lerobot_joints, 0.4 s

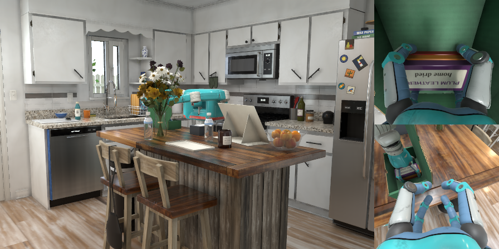R joints 70 86 -71 99 -37 42 -104, 523 -288 1112, 37 74 -55, 46 -67 -59, 30, tips 0 -22 123, 22 0 123, 0 22 123, -22 0 123. L joints 94 6 -86 58 -83 79 111, 472 -70 954, 0 0 -100, 75 66 0, 98, tips 0 56 123, 56 0 123, 0 -56 123, -56 0 123. Torso joints 488. Base. Camera 2505 2229 1340, -70 -70 -12, -70 71 0
{"right_j1.pos": 70.2, "right_j2.pos": 85.8, "right_j3.pos": -70.8, "right_j4.pos": 99.0, "right_j5.pos": -36.6, "right_j6.pos": 41.5, "right_j7.pos": -103.5, "right_grip.pos": 24, "right_thumb_x.pos": 0.0, "right_thumb_y.pos": -21.7, "right_thumb_z.pos": 123.5, "right_index_x.pos": 21.9, "right_index_y.pos": 0.0, "right_index_z.pos": 123.0, "right_middle_x.pos": 0.0, "right_middle_y.pos": 21.6, "right_middle_z.pos": 123.4, "right_ring_x.pos": -21.5, "right_ring_y.pos": 0.0, "right_ring_z.pos": 123.3, "left_j1.pos": 94.4, "left_j2.pos": 6.2, "left_j3.pos": -85.9, "left_j4.pos": 58.2, "left_j5.pos": -82.8, "left_j6.pos": 78.5, "left_j7.pos": 110.6, "left_grip.pos": 78, "left_thumb_x.pos": 0.0, "left_thumb_y.pos": 55.6, "left_thumb_z.pos": 122.8, "left_index_x.pos": 55.7, "left_index_y.pos": 0.0, "left_index_z.pos": 123.2, "left_middle_x.pos": 0.0, "left_middle_y.pos": -55.6, "left_middle_z.pos": 123.5, "left_ring_x.pos": -55.7, "left_ring_y.pos": 0.0, "left_ring_z.pos": 123.5, "t1.pos": 488.5, "forward.pos": 0.0, "left.pos": 0.0, "turn_left.pos": 0.0}

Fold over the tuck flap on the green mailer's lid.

{"right_j1.pos": 70.2, "right_j2.pos": 85.8, "right_j3.pos": -70.8, "right_j4.pos": 99.0, "right_j5.pos": -36.6, "right_j6.pos": 41.6, "right_j7.pos": -103.5, "right_grip.pos": 24, "right_thumb_x.pos": 0.0, "right_thumb_y.pos": -21.9, "right_thumb_z.pos": 123.5, "right_index_x.pos": 22.2, "right_index_y.pos": 0.0, "right_index_z.pos": 123.1, "right_middle_x.pos": 0.0, "right_middle_y.pos": 21.8, "right_middle_z.pos": 123.6, "right_ring_x.pos": -21.8, "right_ring_y.pos": 0.0, "right_ring_z.pos": 123.5, "left_j1.pos": 100.0, "left_j2.pos": 8.9, "left_j3.pos": -82.4, "left_j4.pos": 59.8, "left_j5.pos": -79.2, "left_j6.pos": 83.8, "left_j7.pos": 110.9, "left_grip.pos": 77, "left_thumb_x.pos": 0.0, "left_thumb_y.pos": 56.0, "left_thumb_z.pos": 122.9, "left_index_x.pos": 55.9, "left_index_y.pos": 0.0, "left_index_z.pos": 123.2, "left_middle_x.pos": 0.0, "left_middle_y.pos": -55.8, "left_middle_z.pos": 123.4, "left_ring_x.pos": -55.8, "left_ring_y.pos": 0.0, "left_ring_z.pos": 123.5, "t1.pos": 488.5, "forward.pos": 0.1, "left.pos": 0.0, "turn_left.pos": 0.0}
